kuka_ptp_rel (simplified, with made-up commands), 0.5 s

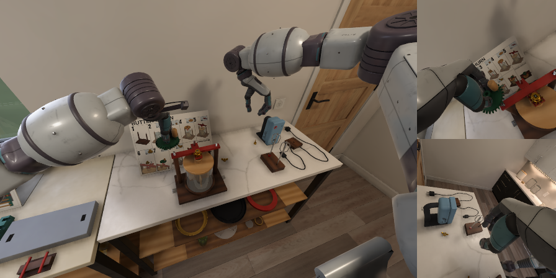R joints 124 45 -122 80 96 -113 159, 698 -448 316, 0 0 -100, -66 -75 0, 32, tips 21 32 153, 34 84 154, 9 84 154. L joints 85 31 -67 118 47 -98 70, 635 -10 301, 0 0 -100, -100 7 0, 14, tips 21 -39 153, 34 -74 155, 8 -74 154. Torso joints 547. Base. Head -18 40. Camera 138 -26 677, 73 -24 -64, -31 -95 0

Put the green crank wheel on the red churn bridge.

R: PTP_REL {A1 0.14, A2 0.06, A3 0.03, A4 0.25, A5 0.04, A6 -0.08, A7 0.20}
R: GRIP(32.2)
L: PTP_REL {A1 1.16, A2 -10.37, A3 -2.90, A4 -6.53, A5 -3.25, A6 -3.33, A7 5.66}
L: GRIP(0.0)
